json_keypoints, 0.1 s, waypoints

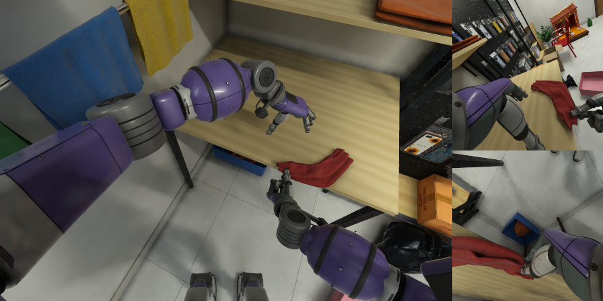R 377 -196 805, 97 -26 0, 7 25 -97, 0, tips 15 38 125, 17 52 126, 6 44 66, -10 41 57. L 466 -190 928, 0 -9 -100, -5 100 -9, 96, tips 15 11 123, 21 -104 125, 4 -104 125, -12 -105 121. Base. Head 0 58. Camera 95 0 1402, 53 0 -85, 0 -100 0
{"right": {"points": [261.0, -164.9, 804.9, 376.3, -198.4, 814.4, 377.6, -193.4, 795.1], "thumb": [15.0, 37.9, 125.5], "index": [16.5, 52.2, 125.9], "middle": [6.2, 43.8, 65.5], "ring": [-10.2, 41.1, 57.5]}, "left": {"points": [466.1, -179.9, 1047.7, 463.8, -132.5, 923.1, 469.1, -247.9, 933.1], "thumb": [15.4, 10.8, 123.4], "index": [21.3, -103.6, 125.0], "middle": [3.5, -104.4, 124.9], "ring": [-12.1, -105.2, 121.4]}, "base": [0.0, 0.0, 0.000], "head": [0.001, 1.012]}

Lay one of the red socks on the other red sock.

{"right": {"points": [258.9, -165.4, 808.8, 373.7, -200.5, 817.5, 376.1, -191.3, 800.0], "thumb": [19.1, 73.6, 108.7], "index": [23.7, 17.9, 107.3], "middle": [6.2, 44.8, 63.1], "ring": [-10.2, 42.7, 55.8]}, "left": {"points": [465.7, -179.2, 1047.5, 464.0, -131.7, 923.0, 468.2, -247.2, 932.9], "thumb": [14.8, 11.5, 123.4], "index": [21.2, -104.2, 124.3], "middle": [3.5, -104.2, 124.9], "ring": [-12.1, -105.1, 121.4]}, "base": [-0.1, 0.1, 0.000]}
